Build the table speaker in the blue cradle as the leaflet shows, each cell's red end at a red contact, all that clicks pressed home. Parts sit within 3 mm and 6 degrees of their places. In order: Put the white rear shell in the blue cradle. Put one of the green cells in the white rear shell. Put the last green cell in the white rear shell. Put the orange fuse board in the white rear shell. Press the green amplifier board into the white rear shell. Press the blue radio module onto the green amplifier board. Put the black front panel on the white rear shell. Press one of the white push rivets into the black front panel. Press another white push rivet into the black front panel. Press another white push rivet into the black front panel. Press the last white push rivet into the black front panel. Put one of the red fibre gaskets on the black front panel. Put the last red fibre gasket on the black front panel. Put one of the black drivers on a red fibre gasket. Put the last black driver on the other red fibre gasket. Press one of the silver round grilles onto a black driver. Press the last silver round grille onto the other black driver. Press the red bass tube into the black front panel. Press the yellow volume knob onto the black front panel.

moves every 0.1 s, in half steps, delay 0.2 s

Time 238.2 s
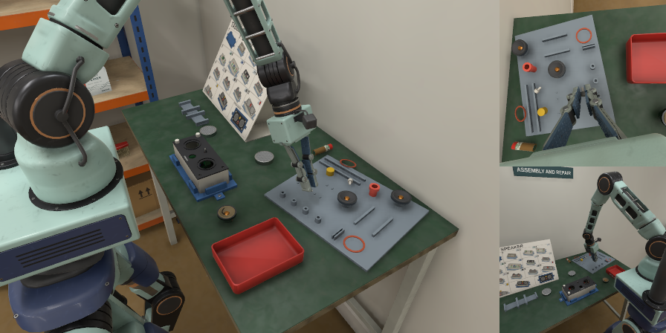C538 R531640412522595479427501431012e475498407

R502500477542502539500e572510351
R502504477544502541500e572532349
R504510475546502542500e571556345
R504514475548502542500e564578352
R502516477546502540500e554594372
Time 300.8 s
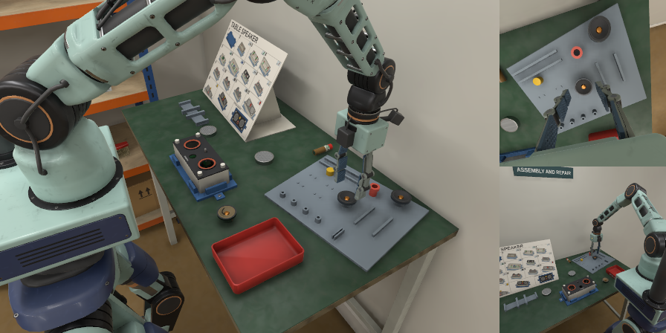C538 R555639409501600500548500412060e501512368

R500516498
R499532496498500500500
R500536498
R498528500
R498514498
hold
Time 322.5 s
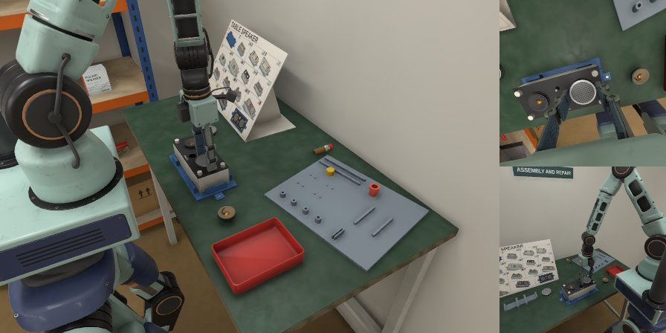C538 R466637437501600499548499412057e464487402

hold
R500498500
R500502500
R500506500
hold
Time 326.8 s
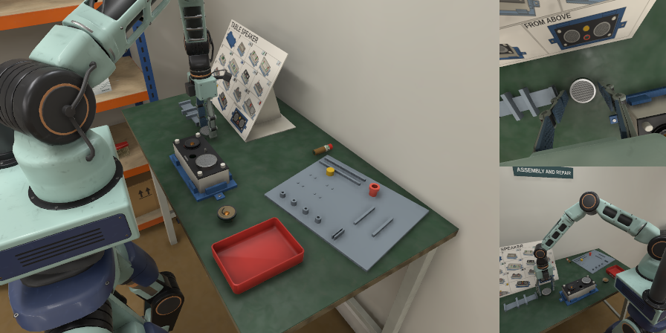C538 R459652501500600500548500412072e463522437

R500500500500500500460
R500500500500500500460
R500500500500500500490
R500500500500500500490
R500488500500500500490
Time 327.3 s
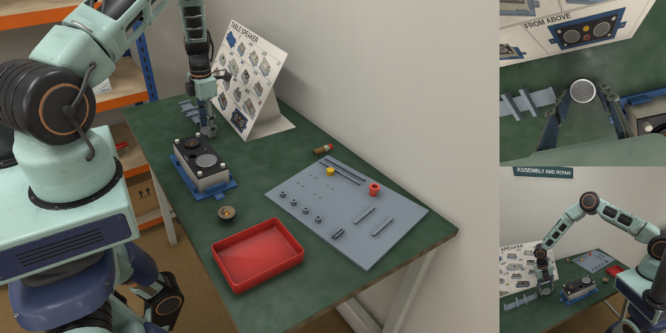C538 R459652501500600500548500412057e463522437

R500468498
R497444484
R495426464e505434458
R493420440e504420444
R489430421e498416435
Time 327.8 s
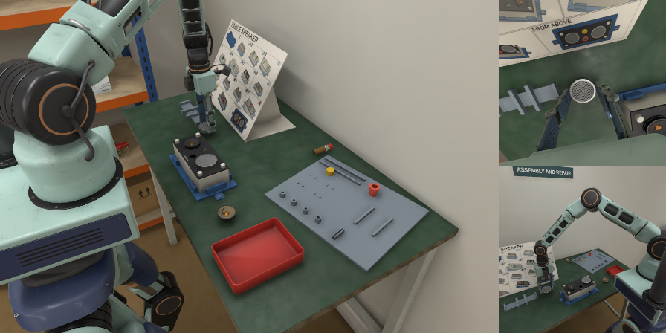C538 R458644498501600500548500412056e463513431

R485446407e492422434
R483460397e490430435
R485476397
R487492405
R489506427
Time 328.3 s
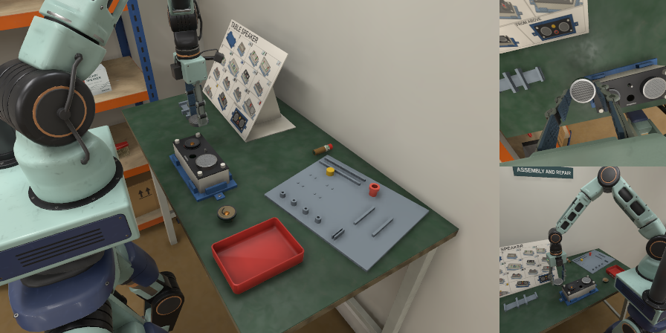C538 R455628474501600501548500412056e460492413

R493514452
R498514478
R499508492
hold
hold
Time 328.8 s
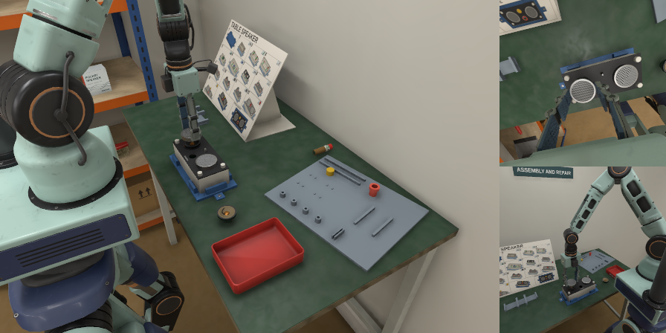C538 R453630460500600500548500412056e459488410

hold
hold
R498518500
R498534502
R500536502
R500528500
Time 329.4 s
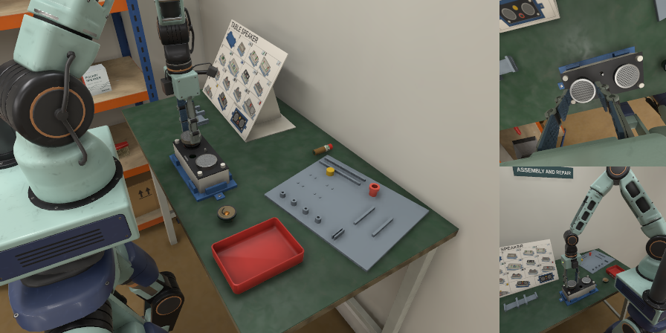C538 R453633460500600500548499412056e459490413

R500524498
R500526500
R500526500
hold
hold
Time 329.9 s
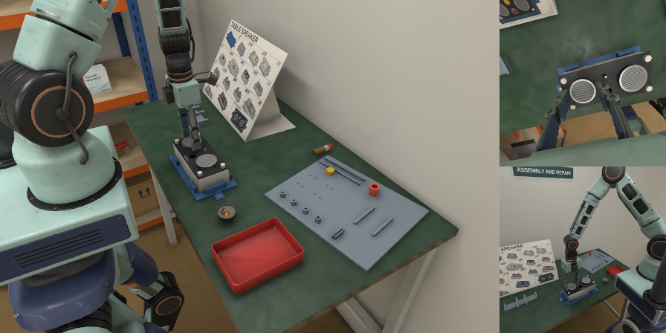C538 R453637460501600500547500412057e459492416

hold
R500510500
R500502500
R500496500
R500492500
hold
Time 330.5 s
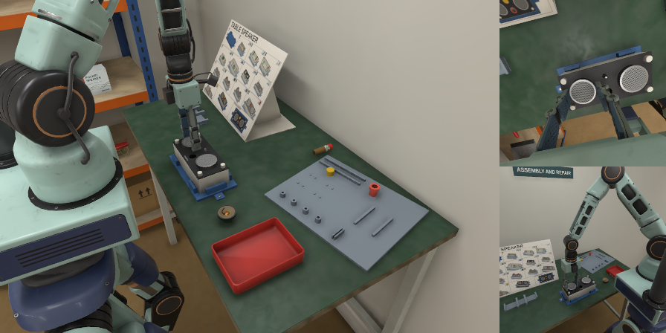C538 R453637461501600500548500412056e459492415

hold
hold
hold
hold
hold
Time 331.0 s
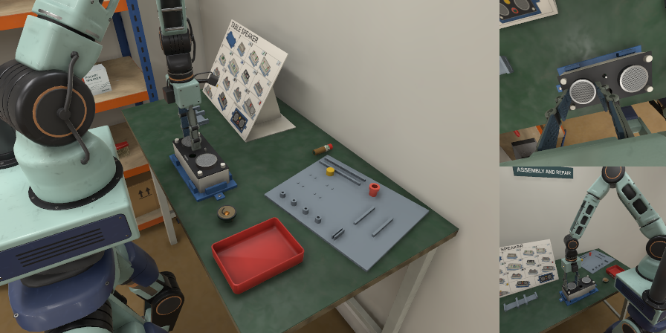C538 R453637461500600500548500412056e459492415

R500502500
R500506500
hold
hold
hold
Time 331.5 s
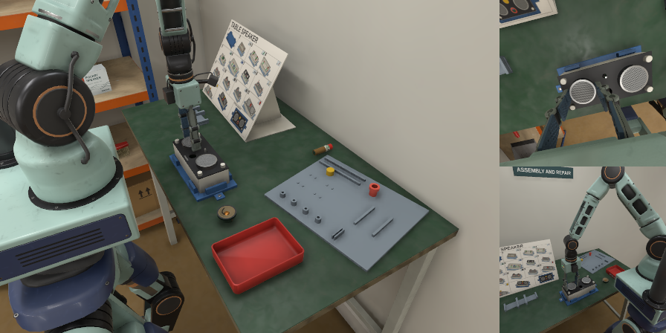C538 R452637461501600500548500412056e459492416

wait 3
R500502500500500500510
R500502500500500500507
hold
R500500500
R500498500
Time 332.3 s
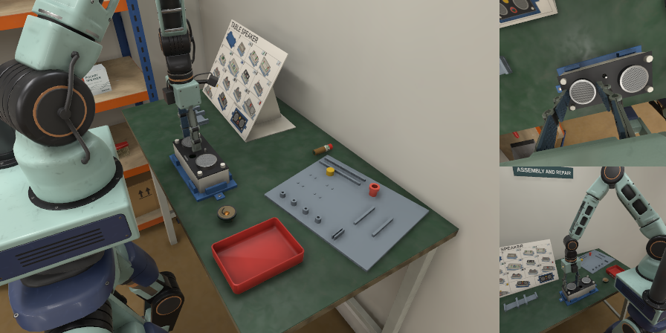C538 R453638461500600500548500412063e459492416

R500488500
R500478498
R500476498
R500484500
R500492502
hold
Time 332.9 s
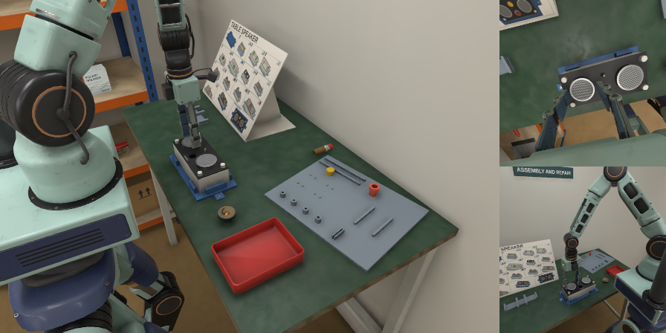C538 R452633460500600500548500412063e458490413

hold
R500500500
R504498499500500500475
R523490492500498500500e519498482
R546484485500496500500
R578486473500496500500
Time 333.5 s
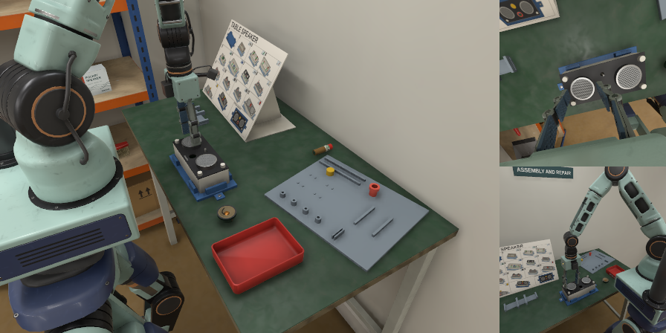C538 R453632460500600500548500412062e460489411

R601490465500494500500
R613494461500492500500
R619498460500492500500
R619502460500494500500
R617502460500494500500
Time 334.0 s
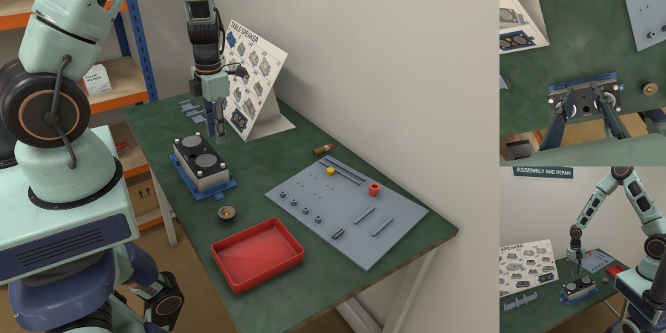C538 R478629451500600500553500415038e473490398

R617502460500492498500
R617504460500492498500e551528454
R619506460500494498500
R619508460500494498500
R617508460500492498500
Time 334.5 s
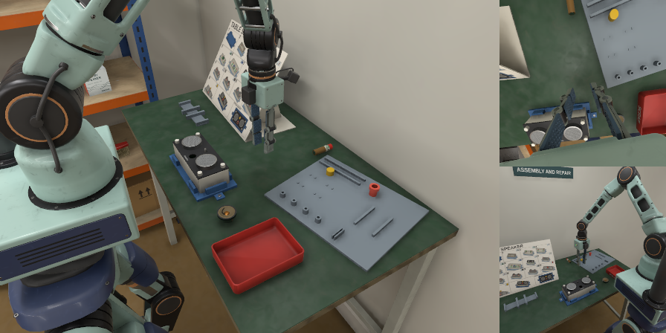C538 R510630440500600500558500419038e487497385

R617508460502492498500
R617508460502494498500
R619510460500494498500
R617512462500492498500
R613514463500492498500e539568479
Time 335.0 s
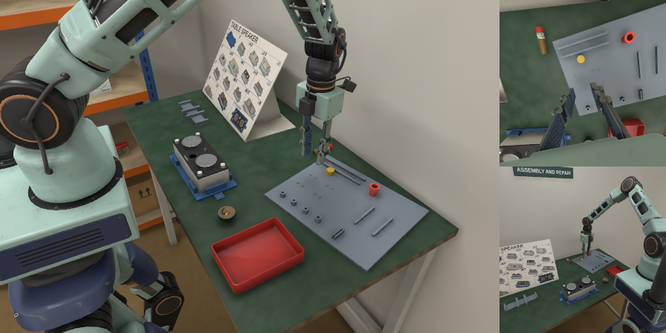C538 R542632429500600500564500423038e499510376

R609518462500494498500
R595520466500496498500
R567518479500496498500
R541518488
R518510497
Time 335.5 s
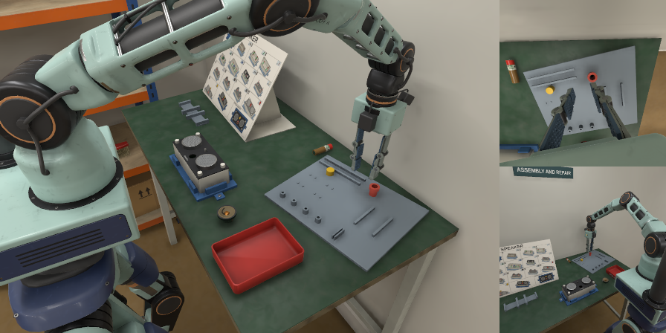C538 R571637418499600500568501427038e508529373

hold
R500500502
hold
hold
hold
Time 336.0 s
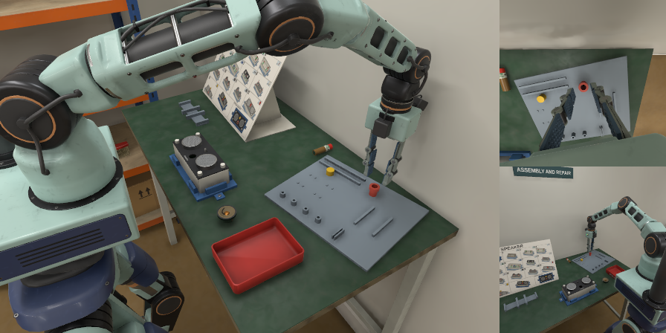C538 R574639418500600500569500427038e508531374

R500516498
R499534494
R497538496
R498526498
R500514500
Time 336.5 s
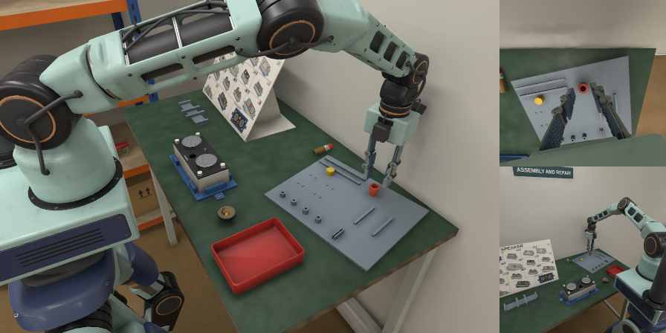C538 R574643417500600500569500427038e509534374

hold
hold
hold
R500498500500498500462
hold
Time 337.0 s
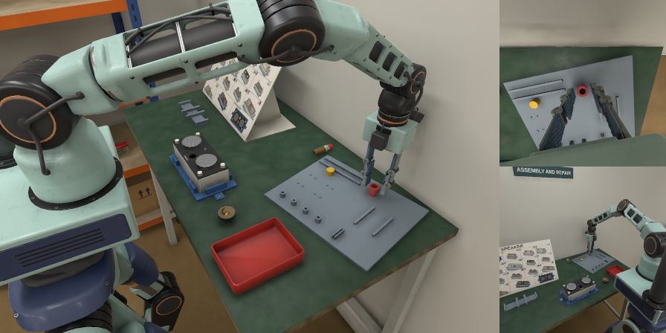C538 R574646417500600500569500427038e509535374

hold
hold
hold
hold
R494488503
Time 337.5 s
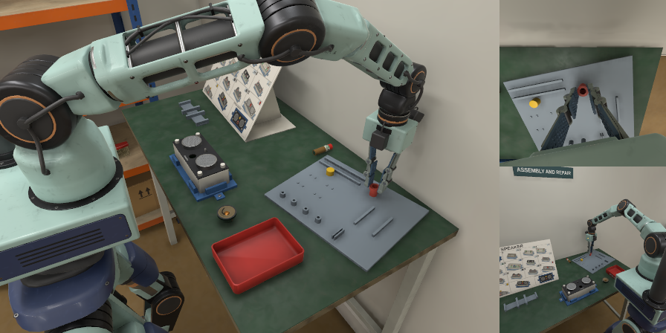C538 R574646417500600500569500428023e509535374

R487466504500496500500
R461448509502488500500
R422444516502476502500
R393448524503466504500e466414472
R379458528505462503500e464422472
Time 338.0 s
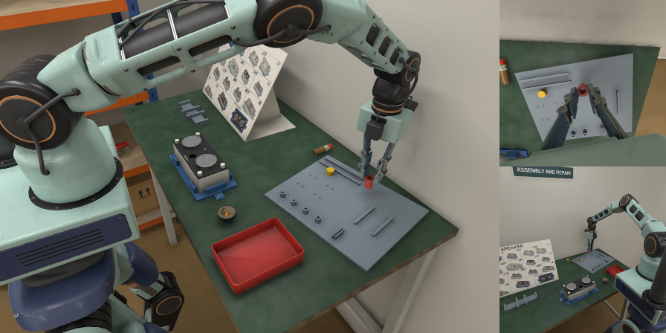C538 R565637419500600501576500435023e506522371

R375468529505460503500e463432478
R375474527505460503500
R373478529505460503500
R375482529505462503500
R373484529505460503500
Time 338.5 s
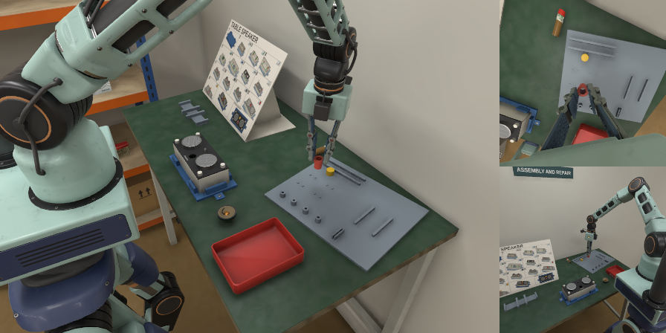C538 R532628427499600505594503467023e495503366

R373486529505460503500
R373490529507460503500e474472505
R373492529506460501500e475476509
R375494529506460501500
R373496529506460501500
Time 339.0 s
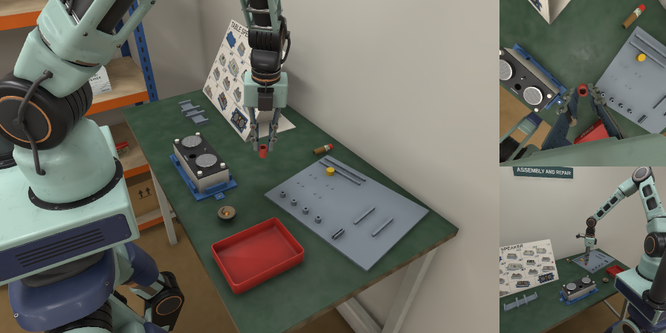C538 R497624435496600509600504504023e485492369

R375498529506460501500
R371502530506460501500
R387508525506464499500
R408514521506472499500
R437520514504482501500
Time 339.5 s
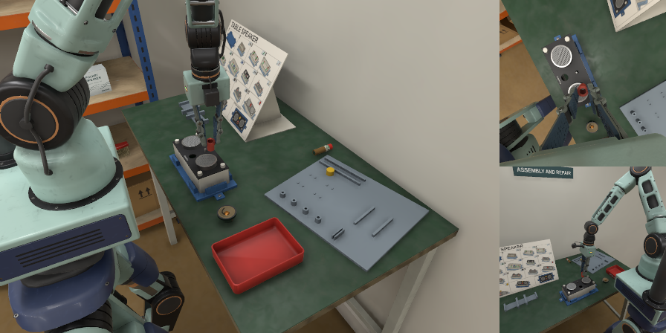C538 R463625443494599512592501540023e476486380

R469526508502490502500
R490524502
hold
hold
hold
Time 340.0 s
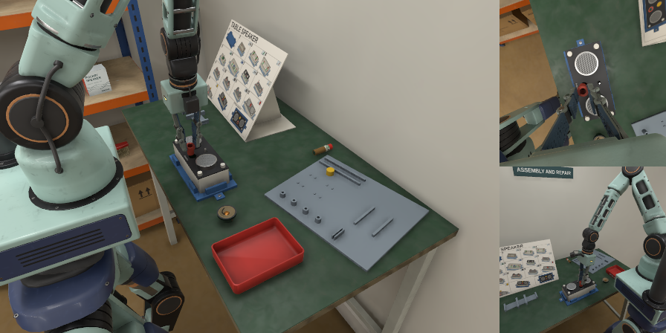C538 R455630445492599514588500548023e475488389

hold
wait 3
R503508504
R503514506
R503514504
R502510502e504506509
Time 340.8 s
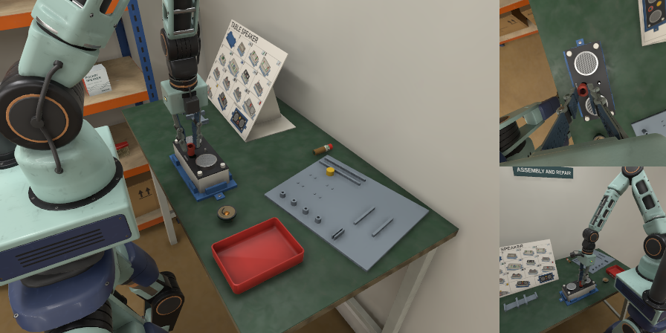C538 R455631445492599514588500548023e475488390

R502506500e503504504
R502502498e502500500
R503502495498502498500e500500502
R502502498495500497500
R498504502491500494500
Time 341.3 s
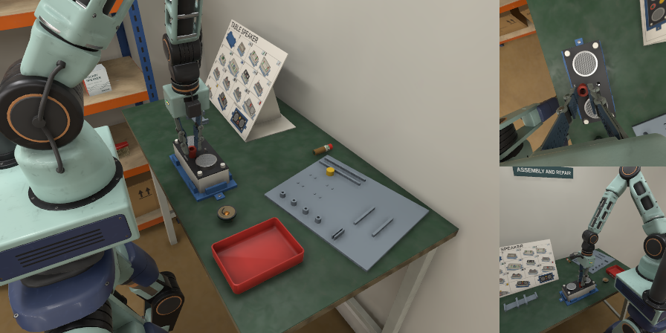C538 R456633445492599514588500548023e476489391

R497504505486500492500
R495504507484500493500
R496504509486500492500
R497502505491500494500
hold
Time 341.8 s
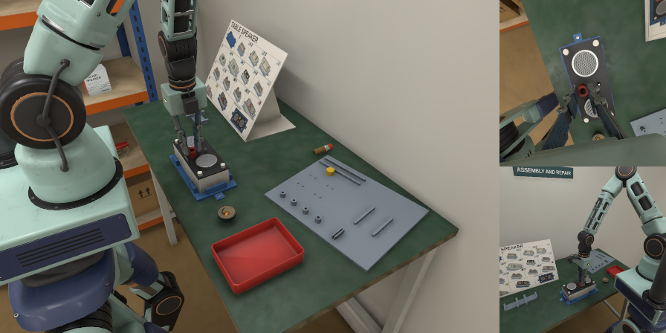C538 R455634446498600503588500548023e474491399

R500500500
hold
hold
R500510500
R500524500
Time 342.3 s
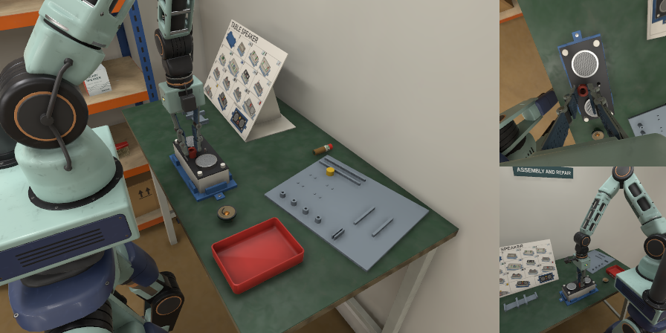C538 R455634446500600500588500548023e473492400

R500532500
R500532500
R500530500
hold
hold
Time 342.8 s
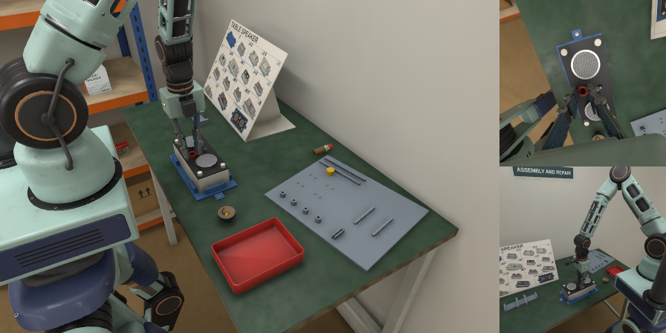C538 R455637446501600500588499548024e473494404

hold
R500514500
R502502500
R502496500
R500492500
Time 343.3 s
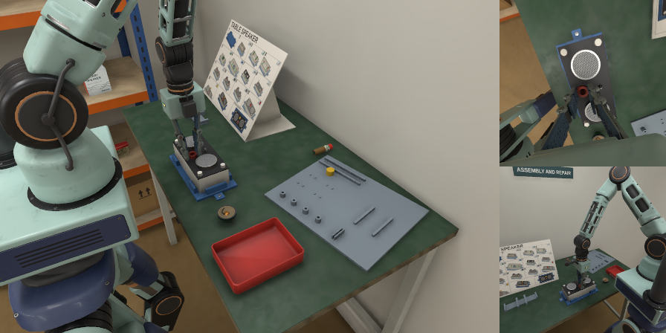C538 R455638446500600500588500548023e473494403

hold
hold
hold
hold
hold
R500502500
